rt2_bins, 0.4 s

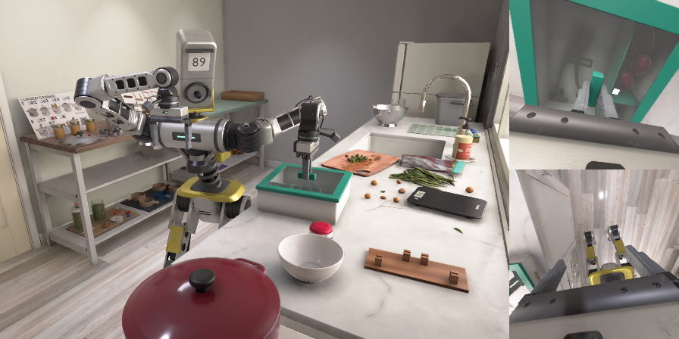R 276 39 215, 0 0 -100, 0 -100 0, 110. L 136 458 105, 0 0 -100, 100 -9 0, 17. Base. Camera 1234 639 504, -90 -30 -33, -31 95 0

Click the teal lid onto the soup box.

0 128 128 128 128 128 128 0 128 128 123 128 128 128 168 128 128 128
